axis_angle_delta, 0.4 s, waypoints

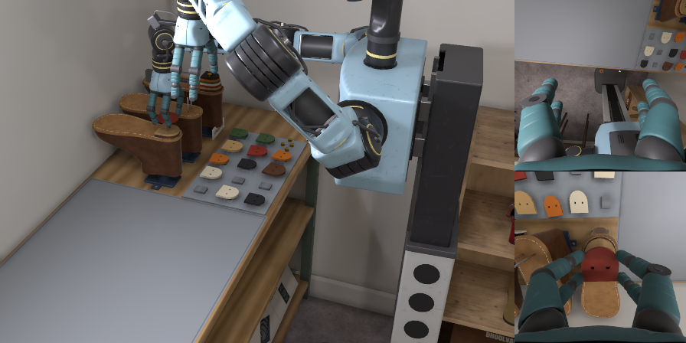R 607 -189 206, 0 0 -100, 9 100 0, 41, tips 19 -28 130, 19 28 131, -19 33 131, -19 -32 131. L 403 139 484, 0 0 -100, 0 -100 0, 112, tips 19 66 131, 19 -66 131, -19 -66 131, -19 66 131. Base. Camera -43 1357 1088, 21 -82 -54, -97 -26 2

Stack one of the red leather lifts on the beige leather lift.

right position: 0.0 0.0 -3.1; rotation: -0.41 -0.81 -0.42 0.1; gripper: 2.6; thumb: 0.0 0.8 -0.2; index: 0.0 -1.2 -0.4; middle: 0.0 -1.5 -0.3; ring: 0.0 1.4 -0.3
left position: 0.0 0.0 0.0
base: 0.0 0.0 0.0
